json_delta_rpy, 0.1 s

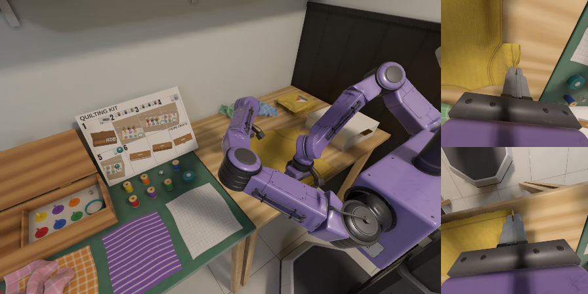R 300 147 34, 0 12 -99, -1 99 12, 3. L 553 210 71, 0 12 -99, 0 99 12, 3. Base. Camera 7 636 717, 63 -39 -67, -53 -84 -2

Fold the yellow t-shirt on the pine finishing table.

{"right": {"position": {"x": -0.1, "y": -4.8, "z": 2.3}, "rotation": {"roll": 1.6, "pitch": 0.0, "yaw": 0.0}}, "left": {"position": {"x": 0.0, "y": -15.2, "z": 7.2}, "rotation": {"roll": 1.6, "pitch": 0.1, "yaw": 0.0}, "grip": 0.04}}
